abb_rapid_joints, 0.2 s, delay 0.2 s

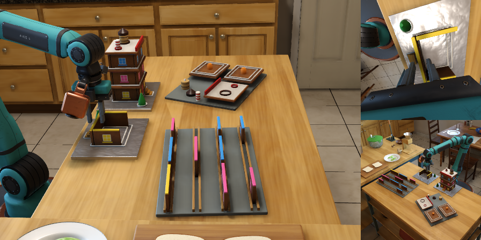R joints 7 -23 122 0 80 70, 419 -43 935, 0 0 -100, 97 23 0, 29. Base. Camera 1120 -1228 1597, -30 84 -45, 95 31 -5
MoveAbsJ [6.8,-22.8,122.4,0.0,80.4,69.8], vmax, fine, tool0;
g_MoveTo 28.9;
Set_base [0.0,0.0,0.0];

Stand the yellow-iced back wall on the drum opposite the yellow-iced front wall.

MoveAbsJ [13.4,-14.0,110.4,0.0,83.6,62.7], vmax, fine, tool0;
Set_base [-0.1,0.1,0.0];
